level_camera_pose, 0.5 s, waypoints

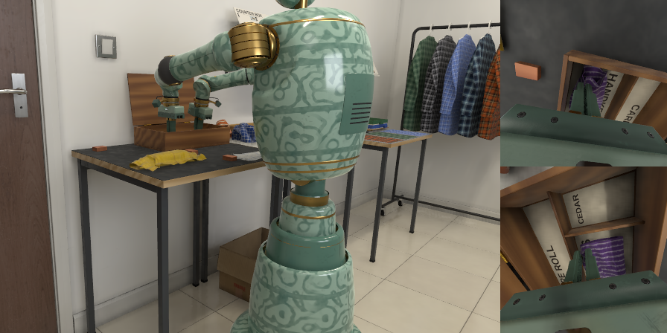R -226 242 1737, -14 98 12, 74 18 -65, 8. L -308 236 1553, 0 100 0, -75 0 66, 3. Base. Camera 1094, 1 22 98, 100 -4 0
R443561684486598512574518435008 L423559638500600500425500566003 B500500500

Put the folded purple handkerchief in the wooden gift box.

R445564684490599509574514435007 L420563641500600500425500566004
